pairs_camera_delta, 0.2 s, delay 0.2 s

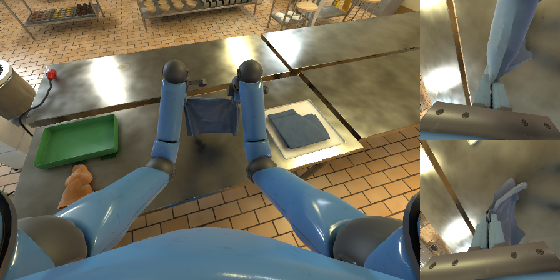R 108 -178 753, -8 16 98, 6 99 -15, 7. L -117 -178 752, -4 15 99, 1 99 -15, 8. Base. Head 0 57. Camera 853, 0 -54 -84

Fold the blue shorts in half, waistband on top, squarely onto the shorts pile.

R: position x=+2 y=+0 z=+0 rotation rx=+0.0 ry=-0.1 rz=+0.0 grip=-1 | L: position x=+2 y=+0 z=+0 rotation rx=+0.0 ry=-0.1 rz=+0.0 grip=-4 | base forward=+16 left=-79 turn_left=+1.7 | head pan=-0.1 tilt=+0.0
